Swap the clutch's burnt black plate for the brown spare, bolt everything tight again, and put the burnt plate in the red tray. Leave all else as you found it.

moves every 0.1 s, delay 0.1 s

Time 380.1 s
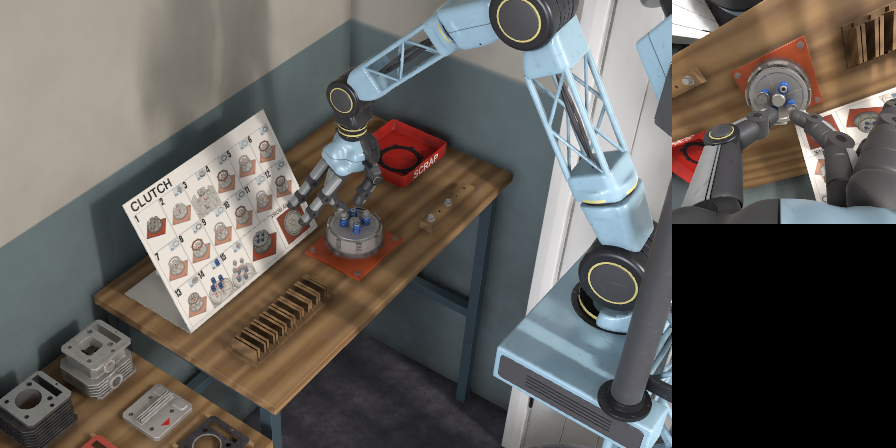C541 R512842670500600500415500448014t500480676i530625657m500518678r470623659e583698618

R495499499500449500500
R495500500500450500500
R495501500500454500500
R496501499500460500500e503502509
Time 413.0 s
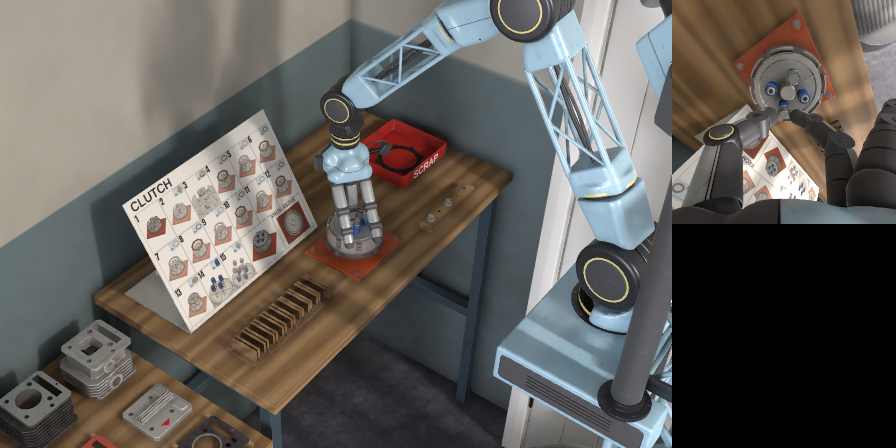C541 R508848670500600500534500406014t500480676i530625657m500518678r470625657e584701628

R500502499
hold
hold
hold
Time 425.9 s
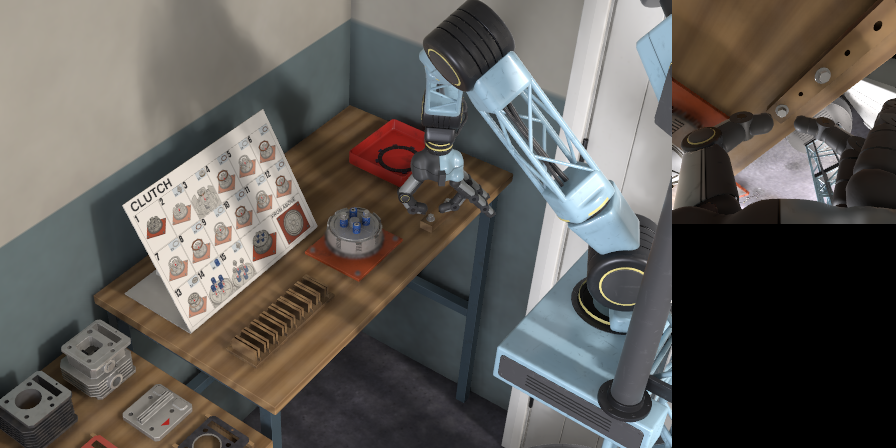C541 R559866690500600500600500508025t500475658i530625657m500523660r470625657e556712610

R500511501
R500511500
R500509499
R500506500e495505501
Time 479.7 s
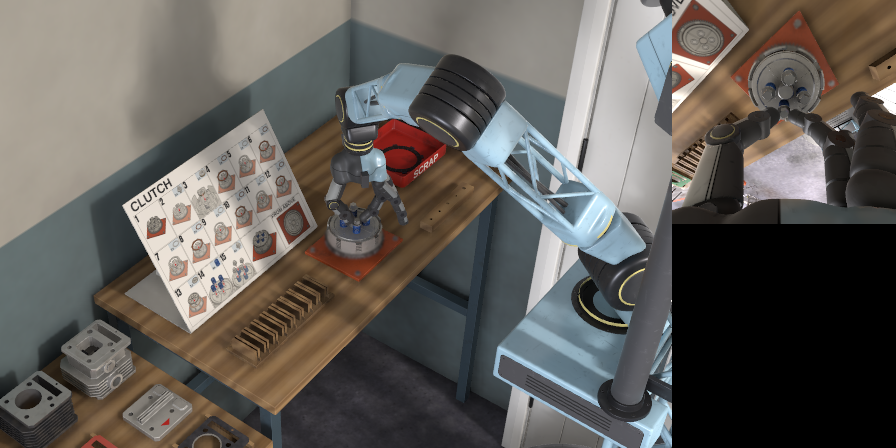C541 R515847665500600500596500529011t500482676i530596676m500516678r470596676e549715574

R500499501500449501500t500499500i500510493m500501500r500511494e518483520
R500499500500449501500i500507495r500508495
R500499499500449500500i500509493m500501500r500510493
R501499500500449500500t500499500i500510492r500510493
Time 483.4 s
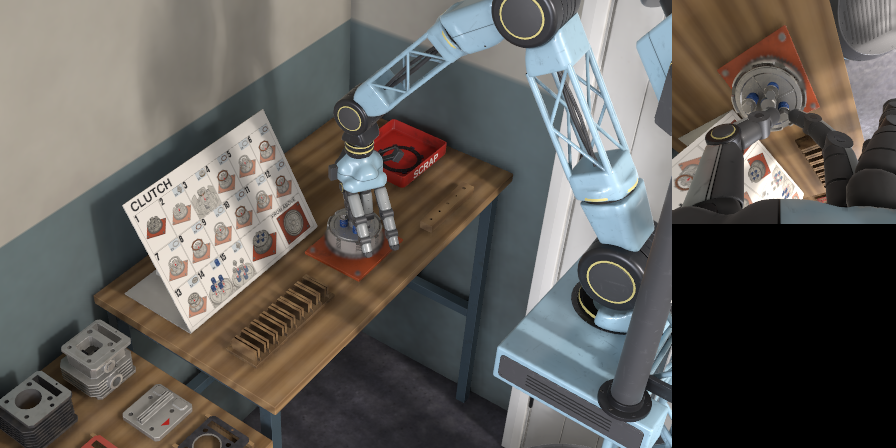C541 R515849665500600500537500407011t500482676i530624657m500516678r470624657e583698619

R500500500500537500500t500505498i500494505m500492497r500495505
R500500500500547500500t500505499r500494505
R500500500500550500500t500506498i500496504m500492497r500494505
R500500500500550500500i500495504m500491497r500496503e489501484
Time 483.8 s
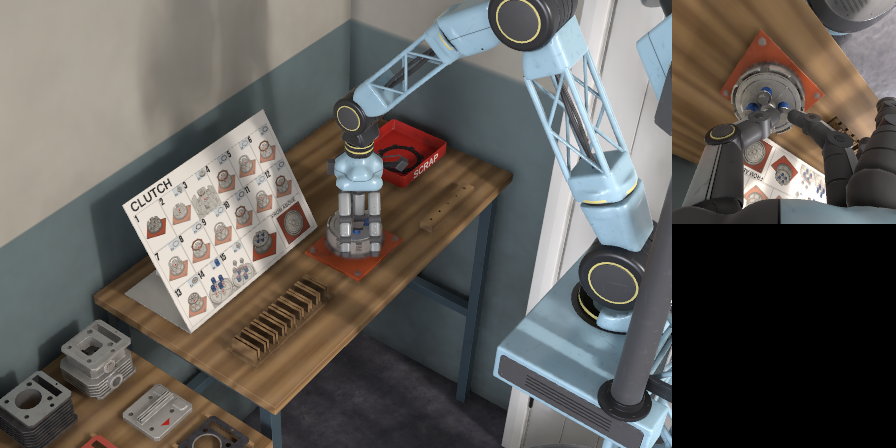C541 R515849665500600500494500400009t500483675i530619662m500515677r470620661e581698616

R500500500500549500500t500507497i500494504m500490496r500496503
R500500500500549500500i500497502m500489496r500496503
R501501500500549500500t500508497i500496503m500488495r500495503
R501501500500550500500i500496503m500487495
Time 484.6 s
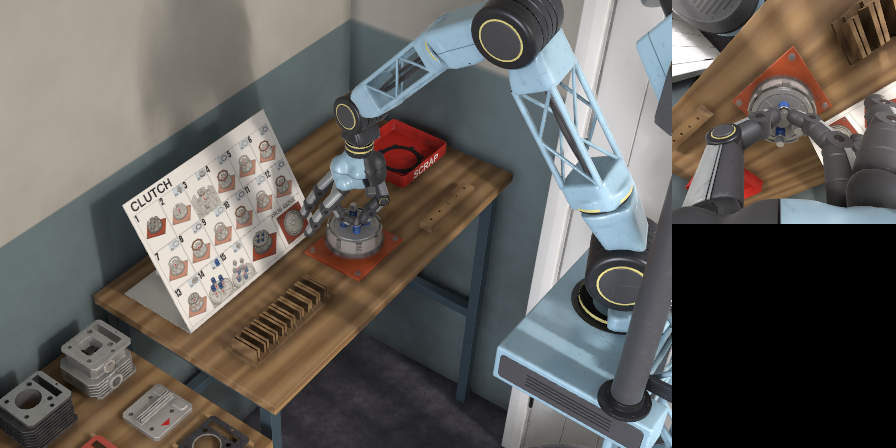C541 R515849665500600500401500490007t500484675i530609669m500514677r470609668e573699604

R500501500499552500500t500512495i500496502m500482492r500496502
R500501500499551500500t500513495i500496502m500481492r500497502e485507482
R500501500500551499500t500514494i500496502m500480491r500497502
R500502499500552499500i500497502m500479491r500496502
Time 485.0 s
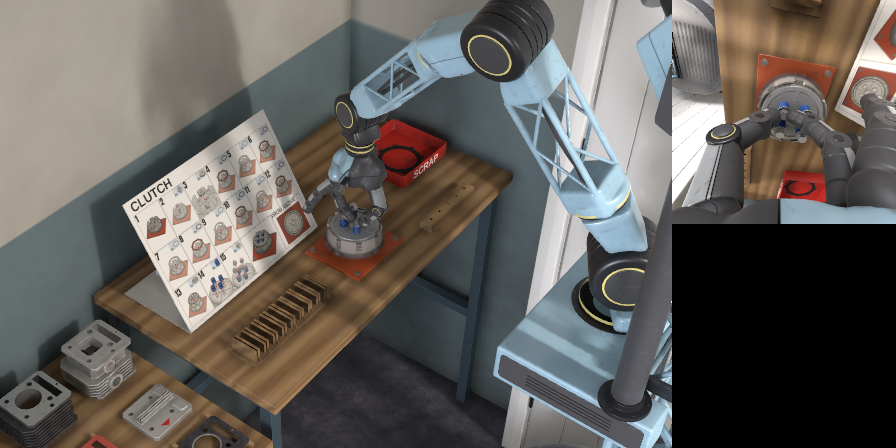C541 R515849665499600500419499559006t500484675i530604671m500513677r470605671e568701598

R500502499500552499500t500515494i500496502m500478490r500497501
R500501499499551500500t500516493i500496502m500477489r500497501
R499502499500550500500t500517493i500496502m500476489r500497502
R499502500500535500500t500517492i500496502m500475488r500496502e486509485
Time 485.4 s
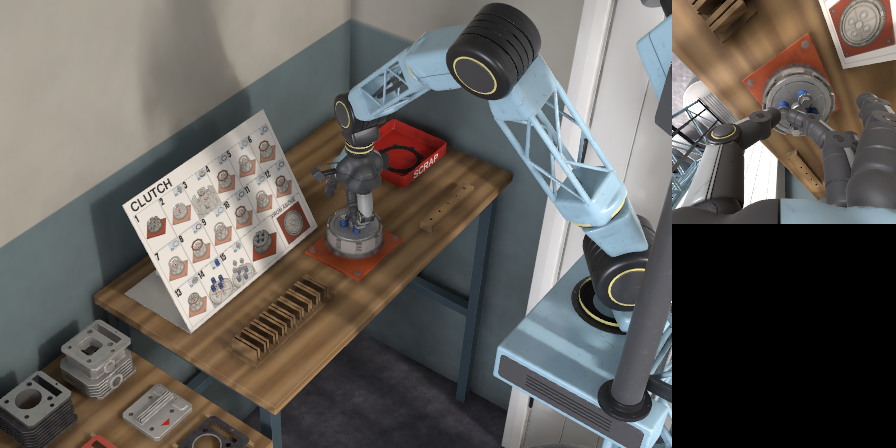C541 R515849665500600500479500598006t500484675i530601673m500513677r470601673e563704590

R499501500500516499500
Rt500517492i500497502m500474487r500496501
hold
hold
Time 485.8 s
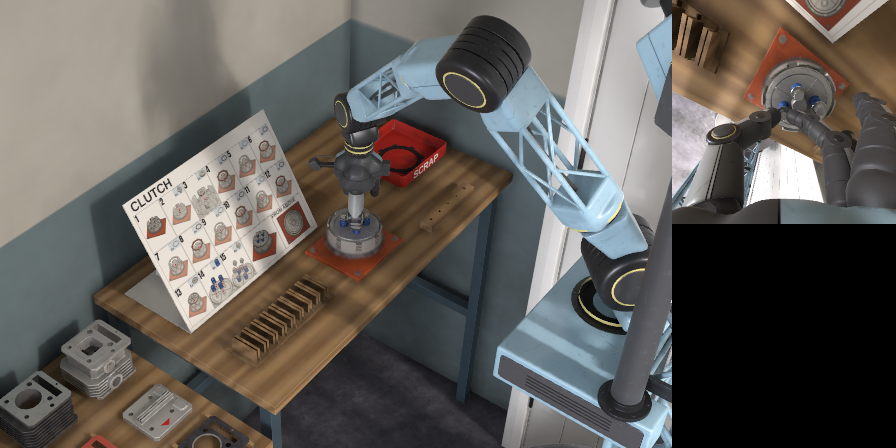C541 R515849665500600501512499599006t500484675i530597675m500513677r470597675e559707586

R499502500499515500500
R499502500499530501500
R499502500500539500500
R499502500500540500500
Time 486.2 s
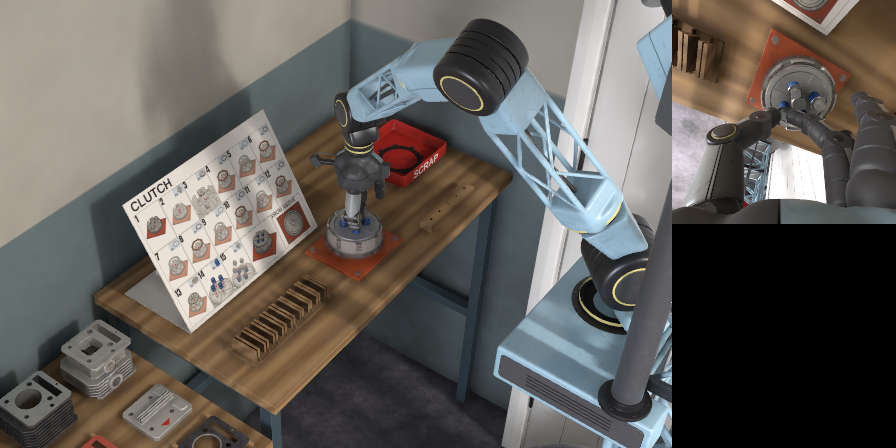C541 R515849665500600500531500595005t500484675i530596676m500513677r470595675e557708584

R499502500500540500500e484514483
R500502499499538500500
R500503499499525500500
hold
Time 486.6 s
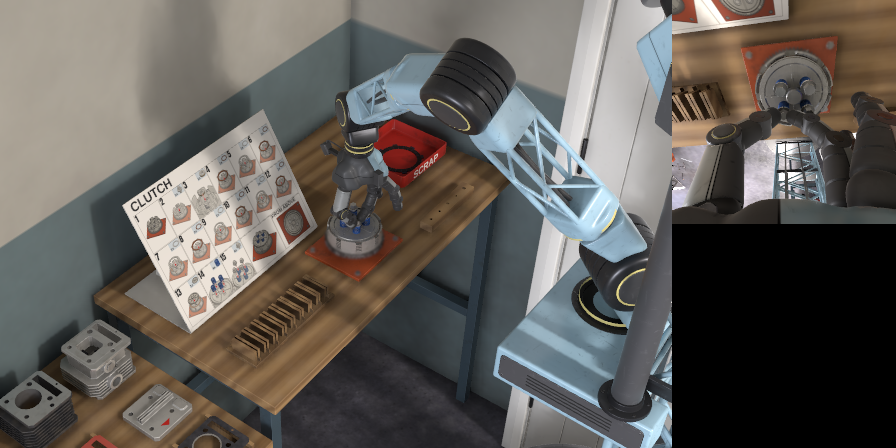C541 R515849665500600500577500564005t500484675i530596676m500513677r470595675e552713577

hold
R499502500
hold
Rt500509497m500487495
Rt500499500m500499500
Rm500501500
hold
R500501500t500499500
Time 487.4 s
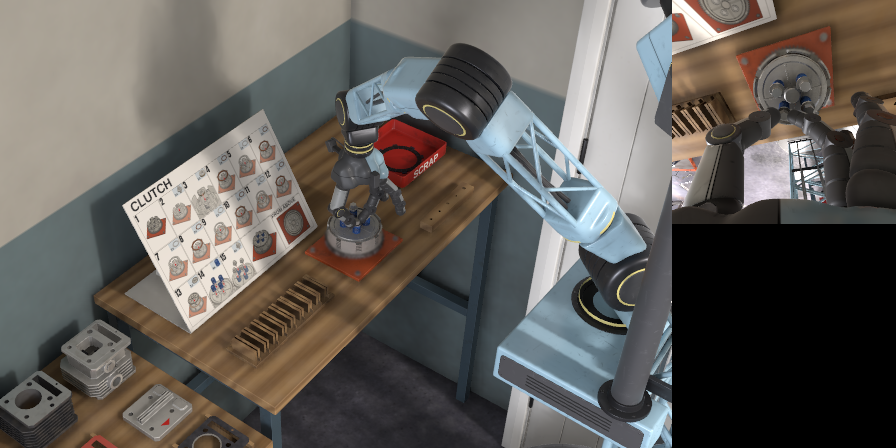C541 R515849665500600500582500557009t500483675i530596676m500515677r470595675e551713577

R500499500i500502499m500500499r500502499
R500496500500499500500
R500492500500498500500
R500490500500492500500m500499500
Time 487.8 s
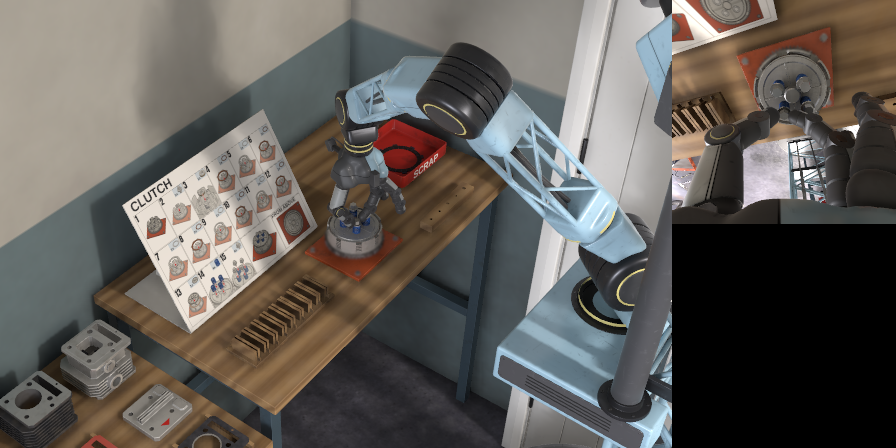C541 R515848665500600500582500557011t500482675i530597676m500516677r470596675e551713577

R500490501500483500500i500507496m500500501r500507497
R500491502500471500500t500499500i500516490m500501501r500514492
R500493502500460500500t500498500i500520488m500502501r500521487e516487514
R500495503500452500500i500518488r500519488e517487518
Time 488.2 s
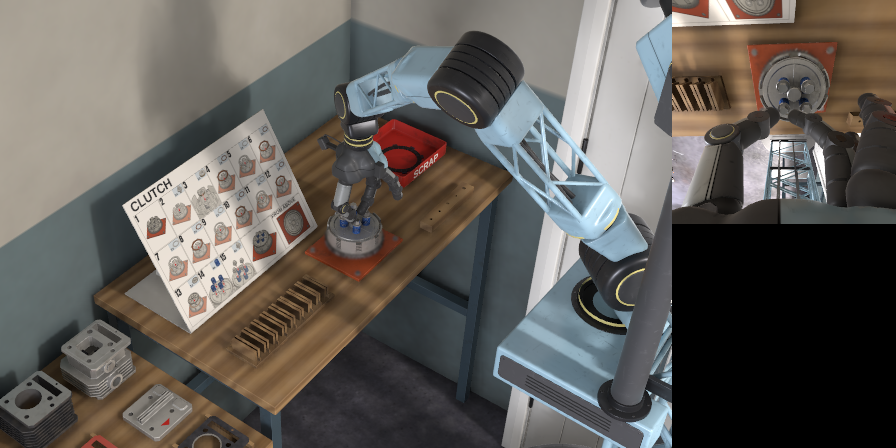C541 R515844665500600500562500579011t500482675i530606670m500516677r470605670e556709579

R500497503500449500500i500513490r500514490e517488520
R500497504500448500500r500508494
R500498504500449501500
R499499505500449500500i500505496m500501500r500505496
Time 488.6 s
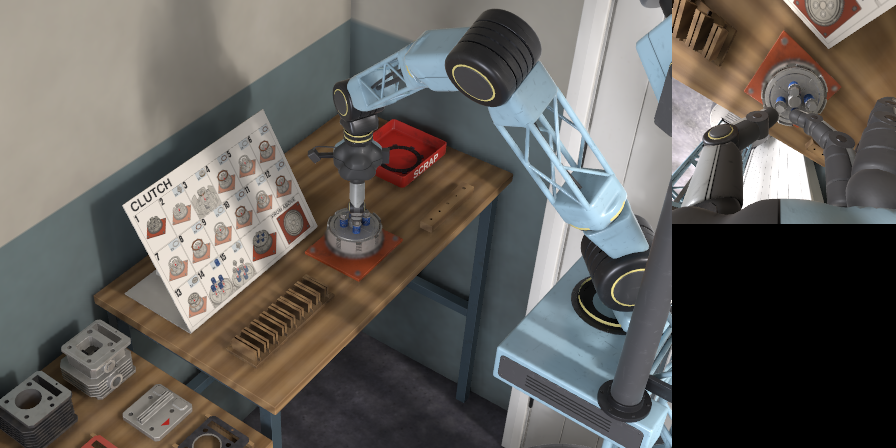C541 R515843666500600500494500600014t500480675i530620662m500517678r470621660e563704587

R499499505500450500500r500503497e511494519
R499500505500450500500i500505496e510495518
R500500505500450500500i500502498e510495518
R500500506500450500500r500503497e511496519
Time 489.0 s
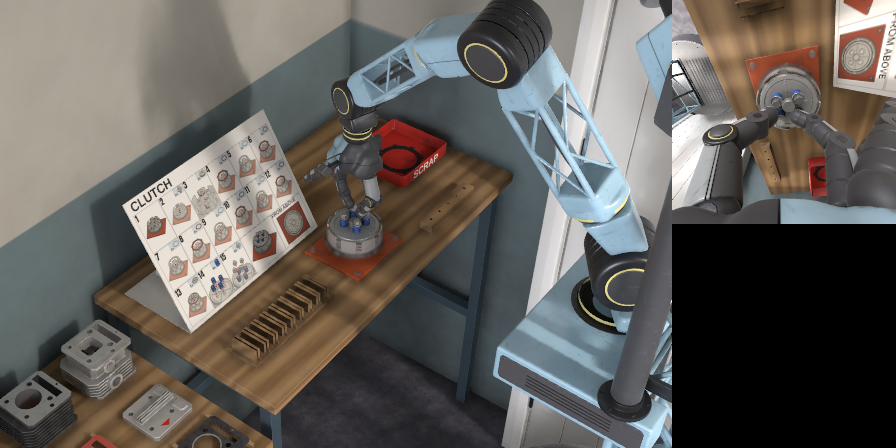C541 R515843668500600500430500571014t500480675i530625657m500518678r470622659e568701595

R499499506500450500500i500501499e510496518
R499499505500450500500i500503497e510497517
R500499505500451500500e510497517
R500500505500452500500i500503497e510498517
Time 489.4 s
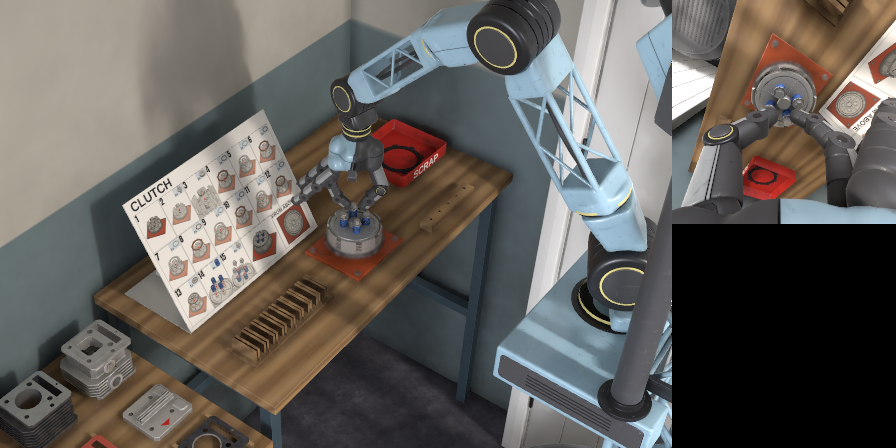C541 R514843671500600501400500508014t500480675i530623659m500518678r470622659e572700602

R500500506500453500500e509499516
R500500505499452500500e508499515
R499500505499452500500
R499500505500452500500
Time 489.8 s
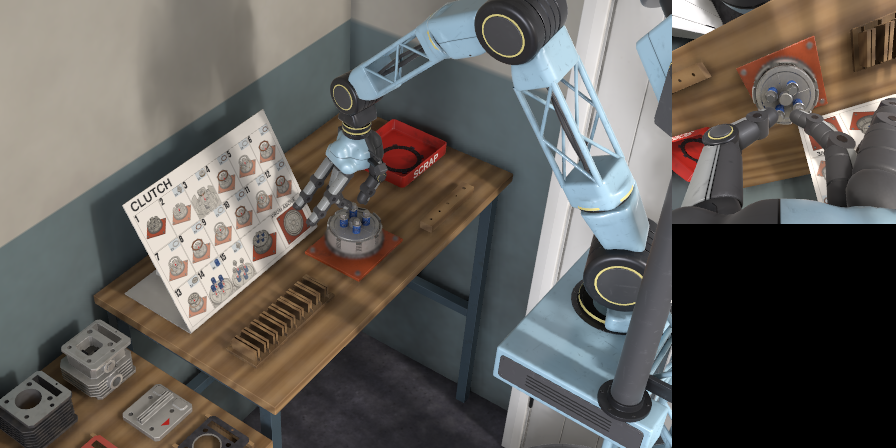C541 R514843673500600500417500444014t500480675i530622659m500518678r470622659e576699608

R499500505500453501500
R500499505500453501500
R500499506500452500500
R499500505500452500500
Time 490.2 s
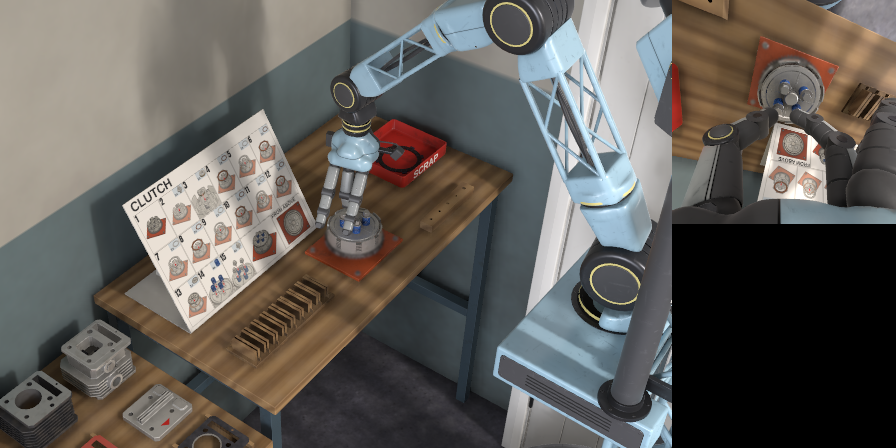C541 R514843675500600500471500404015t500480675i530622659m500518678r470622659e580699615

R499501504500453500500e506501512
R500501504500456500500
R500501503500461500500
R500501502500472500500
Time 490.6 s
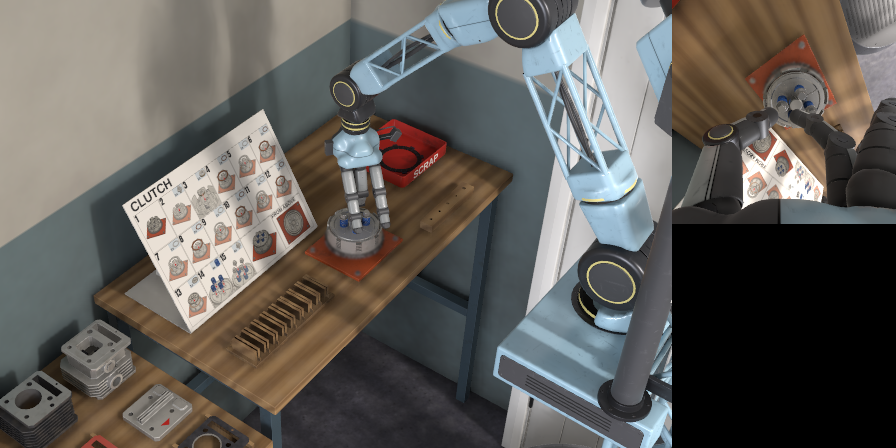C541 R514843676500600500534500406015t500480675i530622659m500518678r470622659e583699621

R500501502500483501500
R500500500500492501500
hold
R500500500
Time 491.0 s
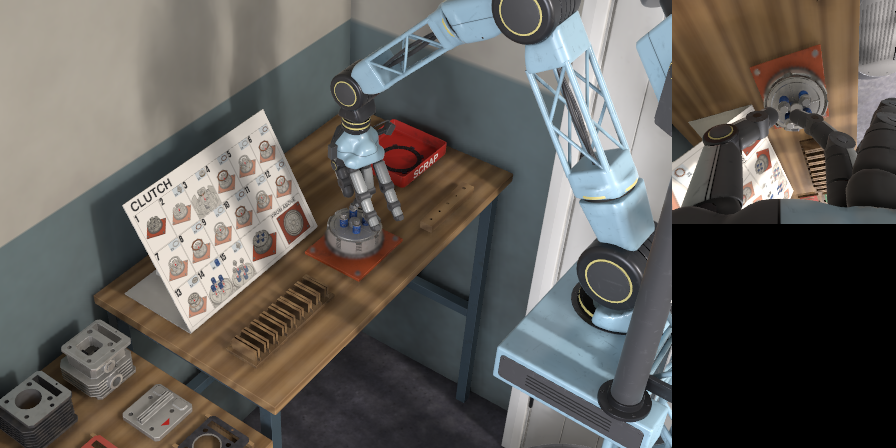C541 R514843677500600500555500416015t500480675i530622659m500518678r470622659e584699623

hold
hold
R500502500
R500504500
R500507500
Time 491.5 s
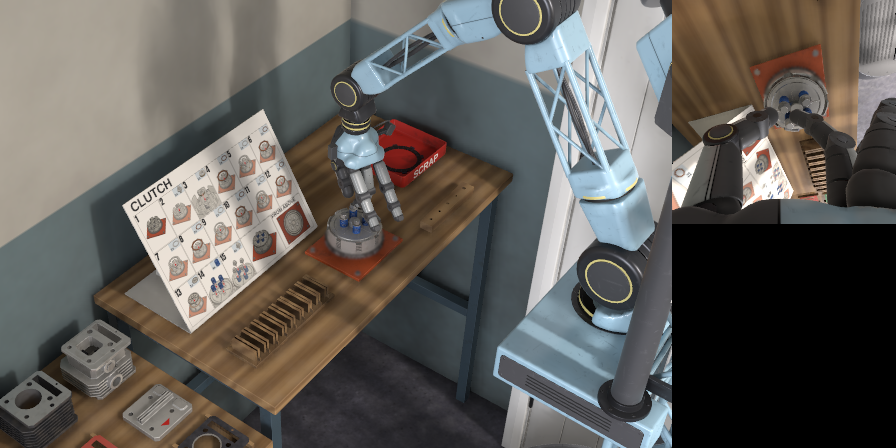C541 R514844677499600500554500416015t500480675i530622659m500518678r470622659e584699624

R500510500500499499500
R500511499
R500509500
R500505500
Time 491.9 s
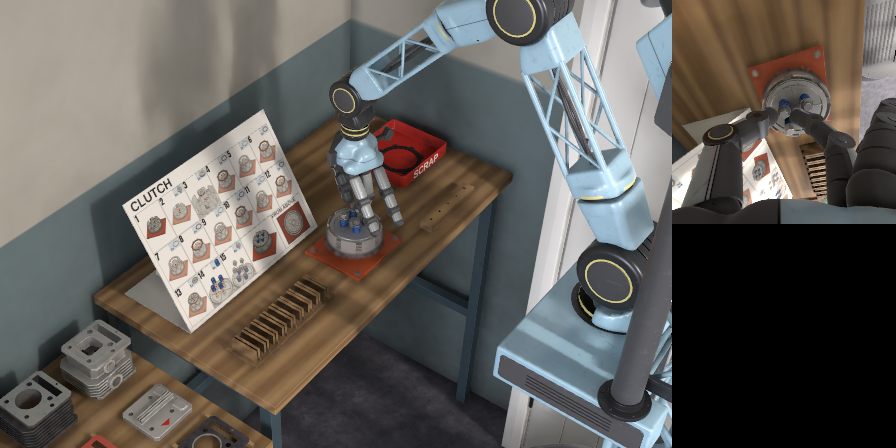C541 R514848677501600500555500417015t500480675i530622659m500518678r470622659e582701625

hold
hold
hold
Rt500501500i500502498m500499500r500503497
R501499500500499501500t500504500m500496500
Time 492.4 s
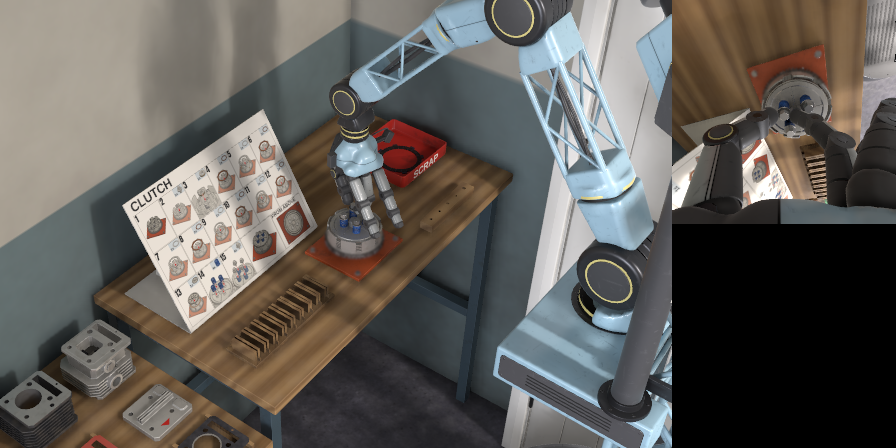C541 R514848677500600500555500417015t500480675i530622659m500518678r470622659e582701625

hold
R501499500500500500500t500504500i500503497m500496500r500503497
Rt500499500m500499500
R500500500500504500500t500503499i500503497m500495498r500502498
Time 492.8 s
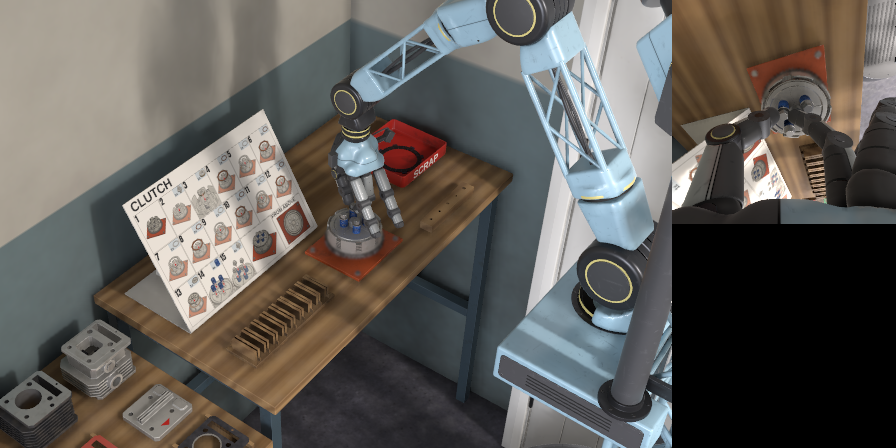C541 R514848677500600500556500417010t500482676i530621660m500515678r470621660e582701625

R500500500500519500500t500506498i500499500m500490496r500499501
R500500500500537500500t500510496i500495504m500486494r500495504e490500487
R499500500500548500500i500493506r500493506
R500500500500551500500i500494504m500486495r500492506
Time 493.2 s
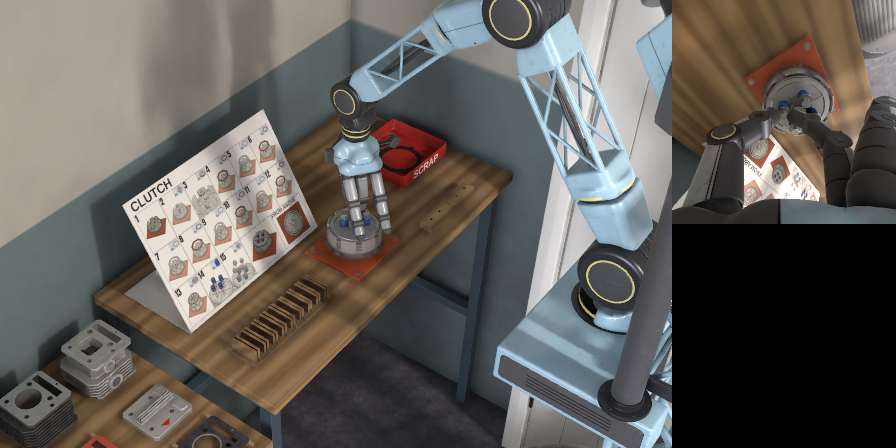C541 R514848677500600500524500403007t500483675i530615665m500514677r470618663e581701623

R500500500500551500500i500496503m500487495r500493505
R500500500500551500500i500496502r500495504
R500500500500551499500i500494504r500498501e486502483
R500500500500551499500i500496502
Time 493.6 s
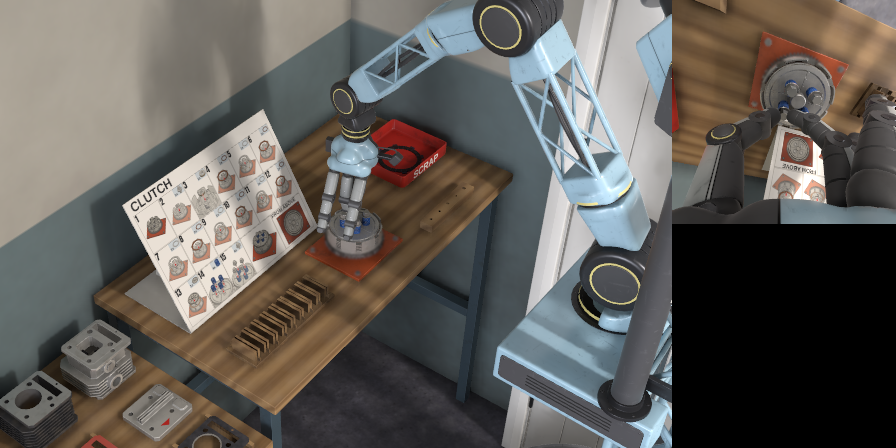C541 R514848677500600500454500411007t500483675i530609669m500514677r470608670e576701618

R500501500500551499500i500494503
R501501500500551500500r500496502
R501500500500551500500i500494503r500495503
R501500500500552500500i500494503r500495503e485505482
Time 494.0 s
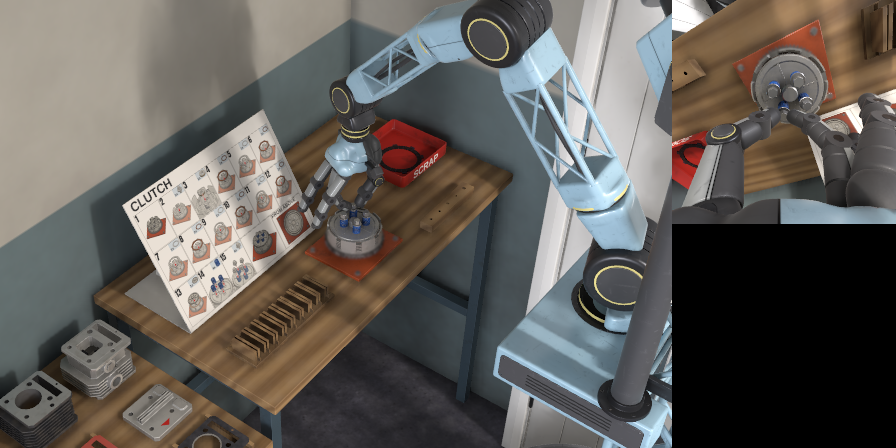C541 R514848677500600500407500464007t500483675i530603673m500514677r470606671e571702612

R500501500500552499500t500509497i500494503r500495503
R500500500500551499500
R501500500500551499500i500496501r500498501
R501500500500551500500
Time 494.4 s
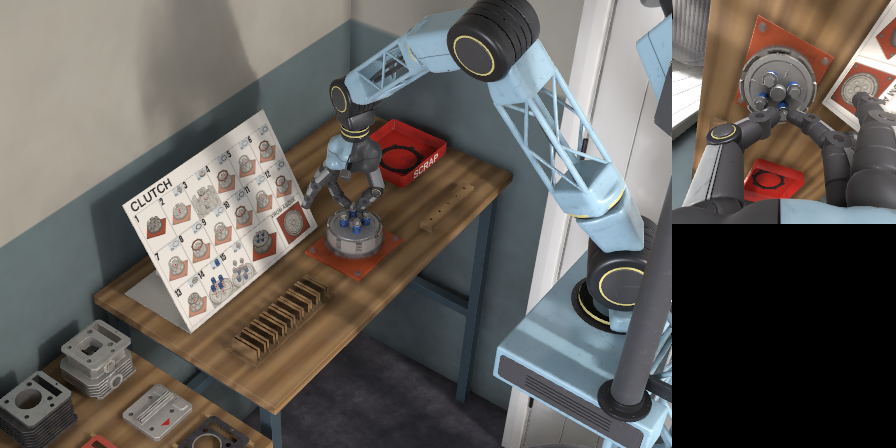C541 R514848677500600500407500536007t500483676i530597676m500514677r470601674e565705605

R501501500500551500500e484509481
R501501500500551500500
R500501500500551499500r500499500
R500501500500551499500
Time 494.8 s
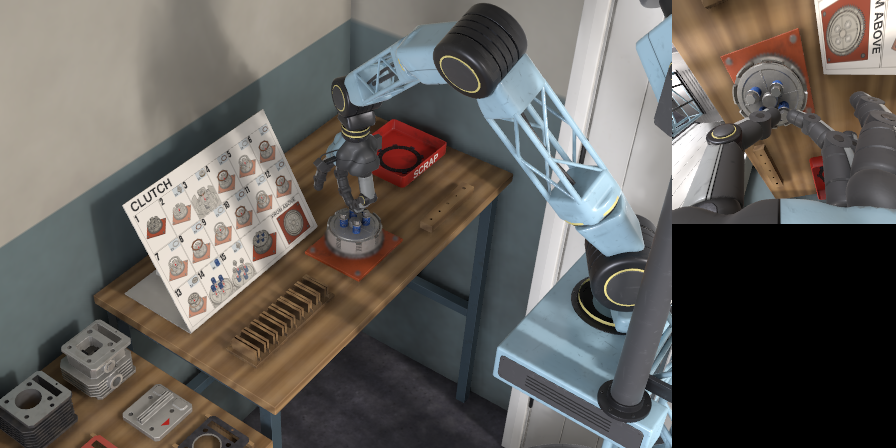C541 R514848677500600500454500589007t500484676i530594676m500514677r470600674e559708598

R501501500500551499500e481512481
R501501500500551500500r500497501
R500501500500551500500e481515481
R500501500499552500500t500509496r500496502
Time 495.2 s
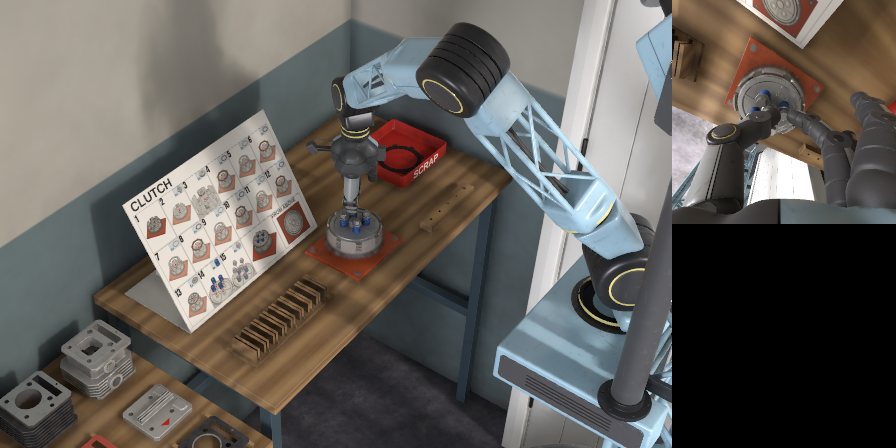C541 R514848677500600500524500597007t500483676i530594676m500514677r470598675e552712590

R500501499500552500500
R500501499500551500500e481519481
R500501499500549500500
R500501500499549500500
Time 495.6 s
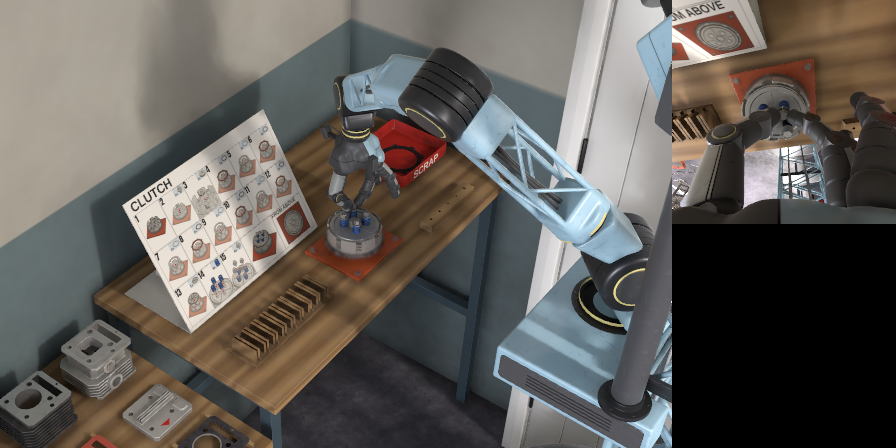C541 R514848677500600500583500556007t500483675i530594676m500514677r470595676e545719583

R501501500499549500500e481522484
R500501500500548500500
R500501500500533499500
R500501500500515500500
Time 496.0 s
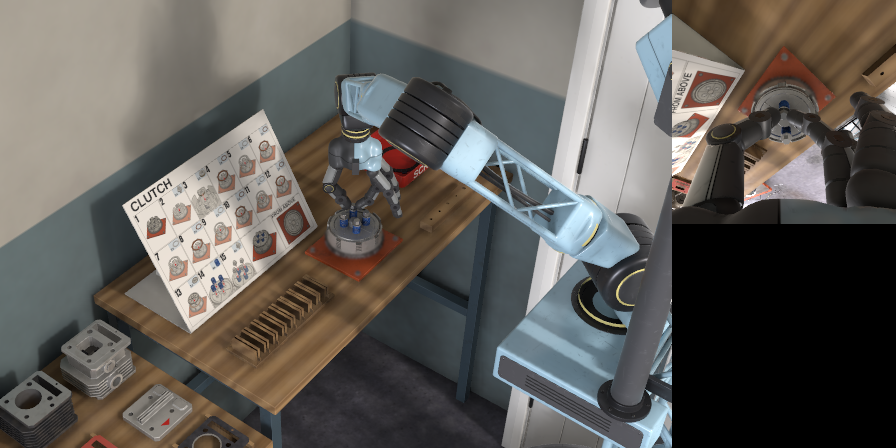C541 R514848677500600501600500492007t500483675i530594676m500514677r470595677e537727576

hold
hold
hold
R500500500t500506498m500492497
R500498500t500501500m500499500
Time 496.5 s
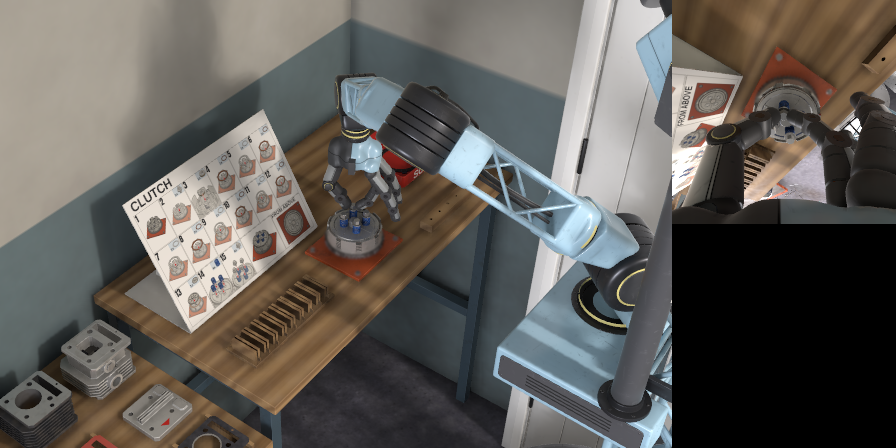C541 R514848677500600500599500486007t500483675i530594676m500514677r470595677e536729574

R500496500t500499500m500501500
R500495500500497500500
R500496500500481500500t500499499m500500499
R500499500500462500500t500498500m500501500e513484512
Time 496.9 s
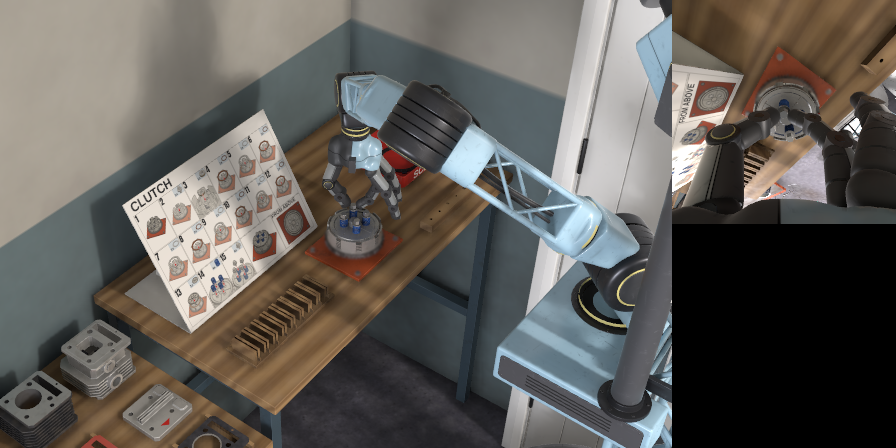C541 R514846677500600500599500489009t500482676i530594676m500515678r470595677e537728574

R501499501500452500500i500502499r500502499
R501500500500451500500t500499500m500501500
R500499500500451500500e517481517
R501499500500450500500i500509496m500501500r500509495
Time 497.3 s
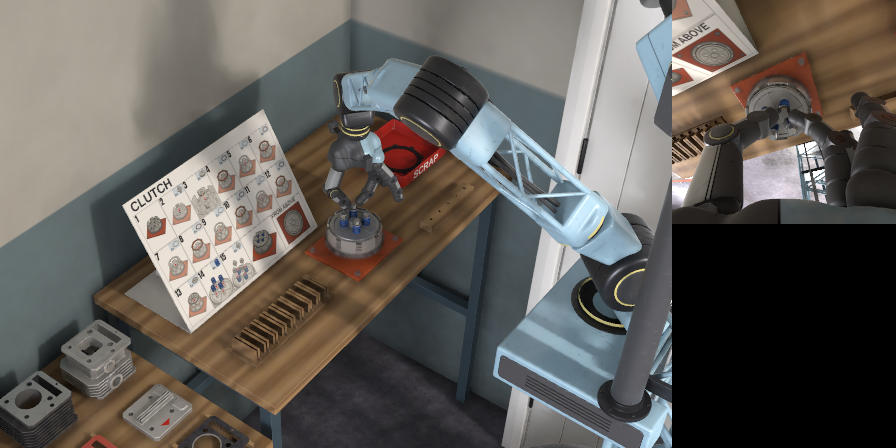C541 R514846677500600500585500552012t500481675i530595675m500516678r470596676e543721580

R500499500500449500500t500499500i500513494r500514492
R500500500500449500500i500516491m500501500r500517490e518484519
R500500500500449500500i500516489r500516489
R500500500500449500500i500515489m500501500r500514490
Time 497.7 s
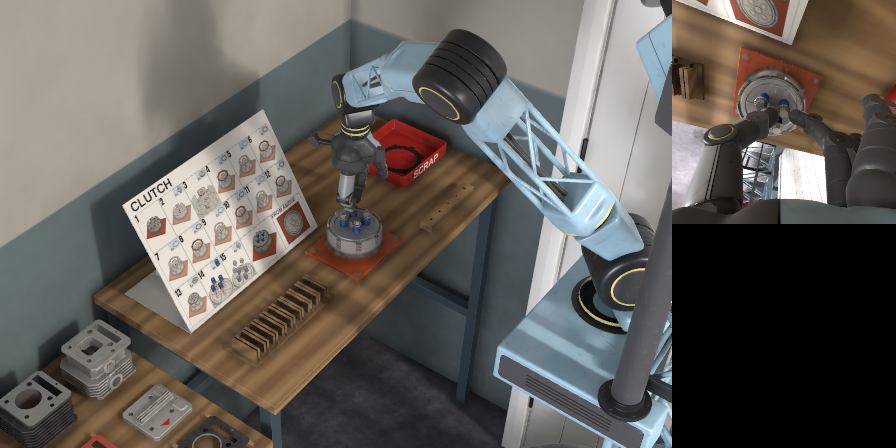C541 R514846677500600500529500596013t500480675i530609669m500517678r470611668e550714587

R501499500499449501500i500511492r500511492e518487519
R501499501499449501500i500507495r500507494
R500500500500449500500i500504497r500503497
R500500500501449500500i500502498r500502498
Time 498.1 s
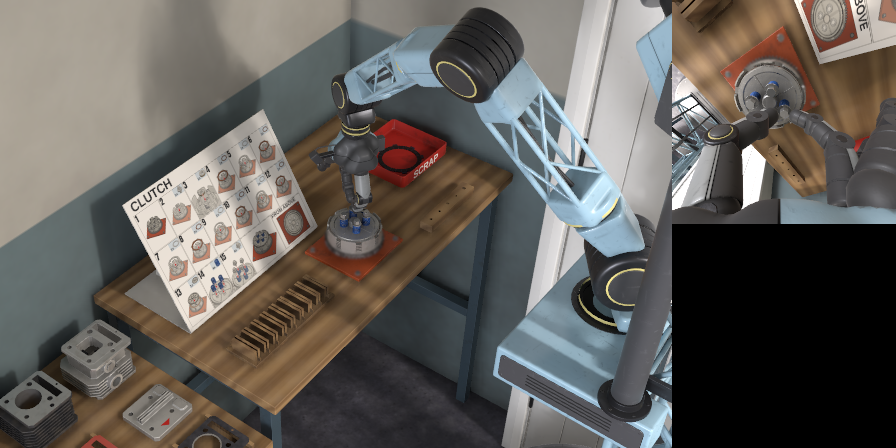C541 R514847677500600500458500591014t500480675i530623658m500518678r470622659e558708595

R500500500500449500500r500503497e515492516
R500500500500449500500r500503497
R500500500500449500500r500505496
R501500500500449500500r500503497
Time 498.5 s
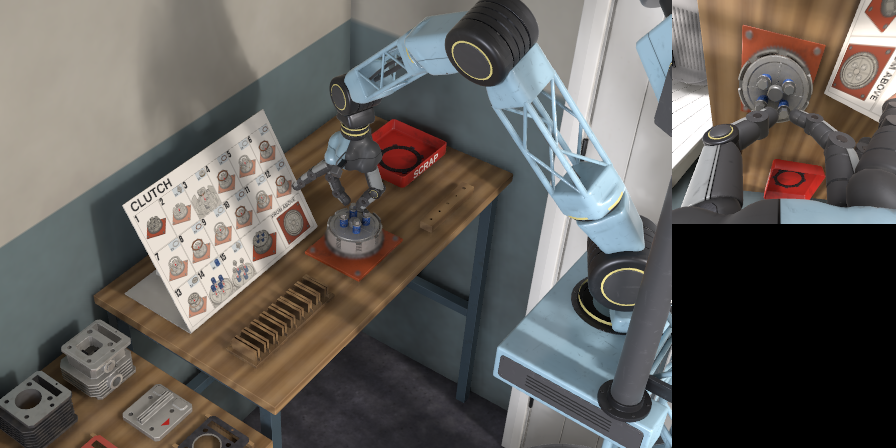C541 R514847677500600500408500540014t500480675i530624657m500518678r470620661e564705602

R501499500500449500500e513495515
R500500500500449500500r500505496
R499500499500449500500r500505496
R500500500500449500500
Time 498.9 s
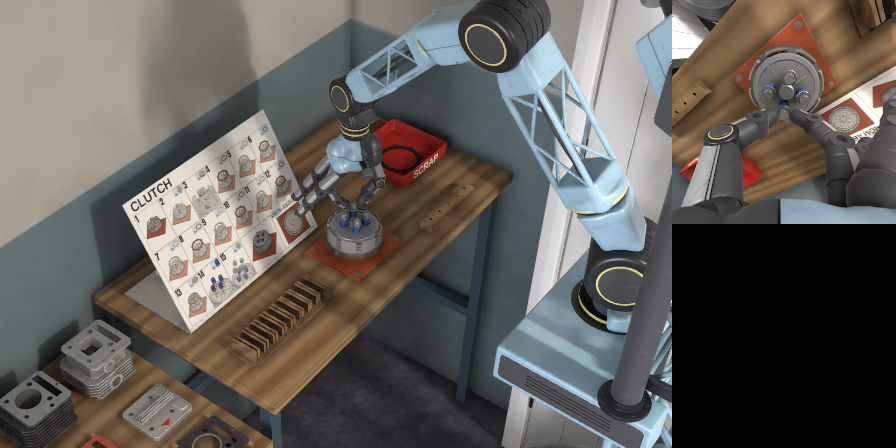C541 R514847677500600500405501469014t500480675i530624657m500518678r470621660e570703608

R500500501500449500500e511497514
R500500500500449500500
R500499500500449500500
R501499500500450500500
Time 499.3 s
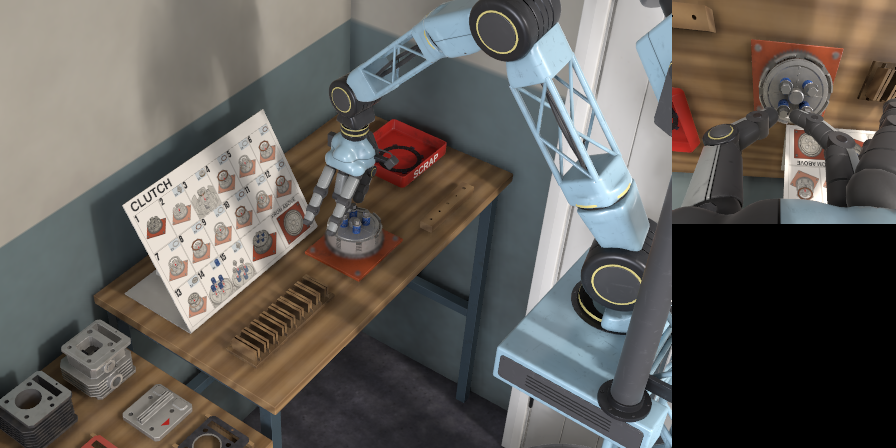C541 R514847677500600501450501414014t500480675i530624657m500518678r470625657e575701614

R500500501500451500500e510499513
R500501500500451500500
R500502500500453500500
R501503500499467500500
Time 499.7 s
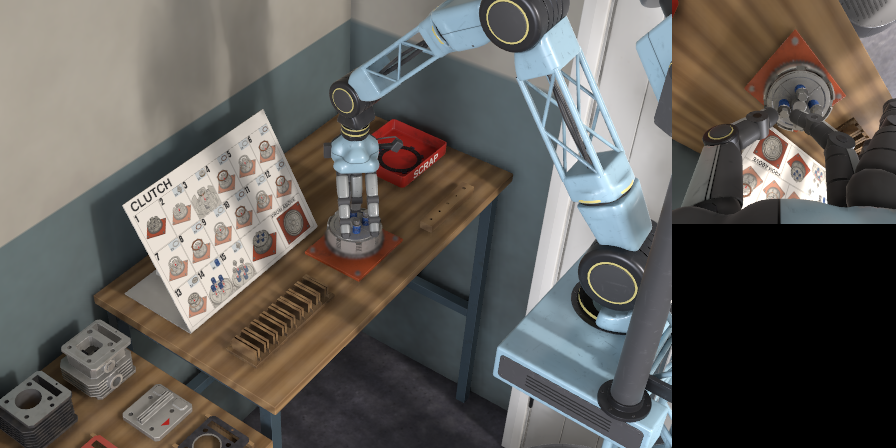C541 R514847677500600501517501402014t500480675i530624657m500518678r470625657e579701620

R500505500499485500500
hold
hold
hold
